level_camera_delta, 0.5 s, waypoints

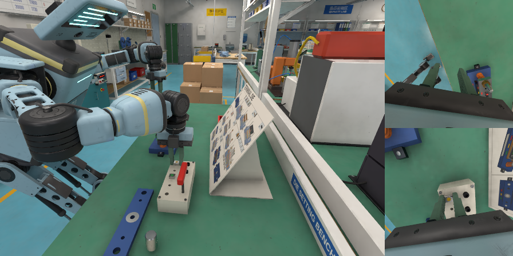R -53 390 577, 0 100 0, 99 0 -10, 20. L -195 283 1084, 0 100 -1, 80 -1 -60, 45. Base. Camera 449, 0 42 91, 100 0 0

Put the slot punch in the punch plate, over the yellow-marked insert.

R500487500501501500487 L500500500501499500499 B500501500
